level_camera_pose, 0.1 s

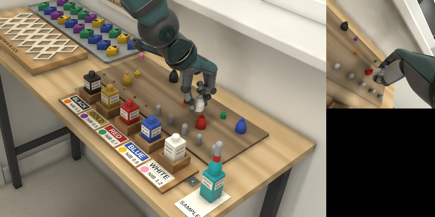R 109 522 759, 9 99 -10, 80 -1 60, 10, tips 15 29 124, 15 65 126, 7 44 67. Camera 606, 3 58 81, 100 -6 0
R527630440509599490580499560010t500500500i500500500m500500500

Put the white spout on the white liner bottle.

R522627427507599489583500556000t500508498i501492498m500500498
